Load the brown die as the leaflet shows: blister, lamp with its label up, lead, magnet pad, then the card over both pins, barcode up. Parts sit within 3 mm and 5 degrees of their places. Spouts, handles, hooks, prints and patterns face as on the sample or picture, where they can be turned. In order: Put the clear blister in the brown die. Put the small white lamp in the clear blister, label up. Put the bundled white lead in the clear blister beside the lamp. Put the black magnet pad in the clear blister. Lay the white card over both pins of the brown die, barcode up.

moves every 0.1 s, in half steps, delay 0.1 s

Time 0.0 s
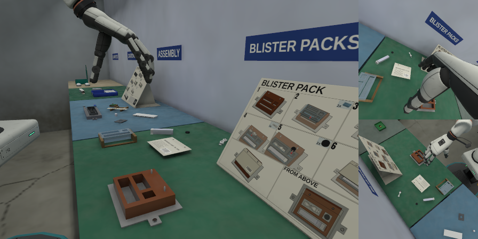C516 R456515422499600500598501519136t521485675i530648677m506649678r482650673l460647646e324426410

hold
R499498498i499500500m500497500
Ri497500500m500473498r500485502l500497502
Ri494500500m501437479r501441491l502469509
R500500500i493500499m502423446r502416458l509424494
Rm503443439r503428424l511413455
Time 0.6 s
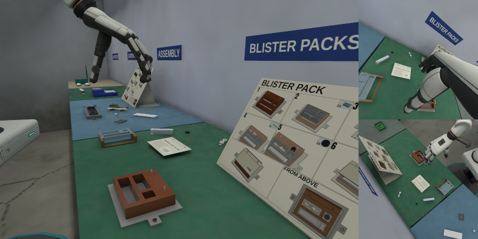C516 R456515422499600500598501519119t521485675i525648677m506602667r483610671l461628653e324426410

Rm502476455r501466433l506444432
Rm501495482r501493464l502483451
Rm500498491r501500491l501500480
Ri499501500m500500494r501501497l501501493
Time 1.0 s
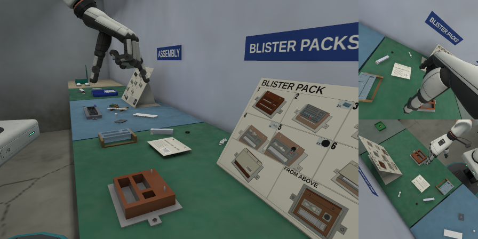C516 R456515422499600500598501519097t521484675i522643678m509562611r485556596l469554591e325426410

R497502503500502500500t500506501i499496500l501502494
R494506506501508502500t500511501i500490500
R492512513499516504500t500513501i500488500
R488518521499524504500t500513500i500489500
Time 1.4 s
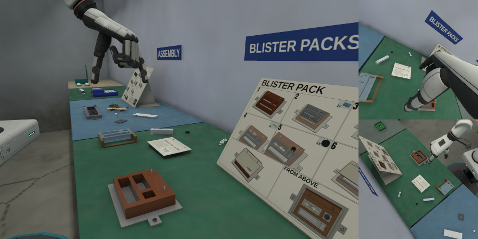C516 R455516423498600500599502514085t522493676i521635678m509562606r486557594l470556585e324426410

R484524528500530506500t500513500i500490500
R481526531500534506500t500511500i500495500
R482530535500536506500t500506500i500496500
R482532535500536506500t500504500i500496500m500500499
